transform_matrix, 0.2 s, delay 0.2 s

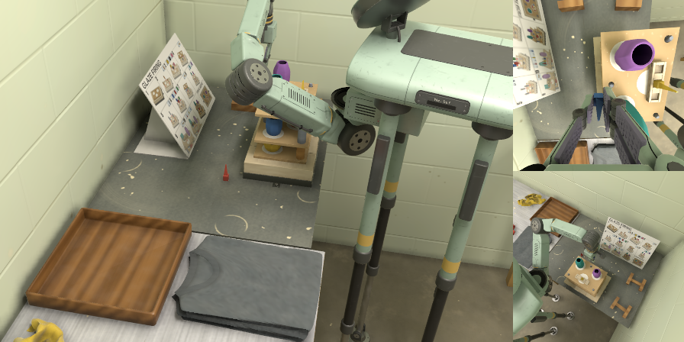R 567 -116 327, 1 1 -100, -98 -19 -1, 15. Base. Camera -119 1433 1158, 33 -74 -59, -91 -42 3
matrix: 0.195 -0.981 0.011 0.567 -0.981 -0.195 0.008 -0.116 -0.006 -0.012 -1.000 0.327; gripper: 0.015
base: 0.000 0.000 0.000

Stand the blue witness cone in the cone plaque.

matrix: 0.258 -0.966 -0.007 0.476 -0.966 -0.258 0.007 -0.158 -0.009 0.004 -1.000 0.353; gripper: 0.010
